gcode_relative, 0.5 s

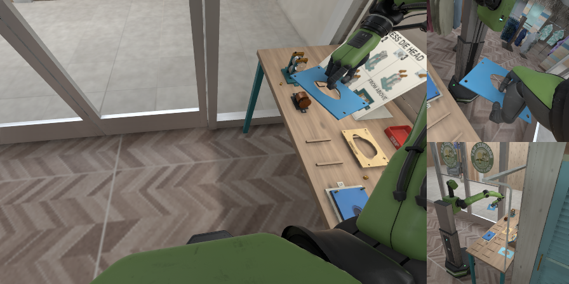R 481 -417 315, -11 -2 -99, -38 92 2, 16, tips 17 25 107, 17 67 108, 6 45 63, -10 43 55. Base. Head -8 58. Camera 122 -9 676, 52 -8 -85, -14 -99 0

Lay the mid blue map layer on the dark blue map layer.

G91 G1 X-3.9 Y-2.7 Z0.8 A0.1 B-0.1 C-0.3 S0.7
M100 (base) -48.1 5.0 -12.6
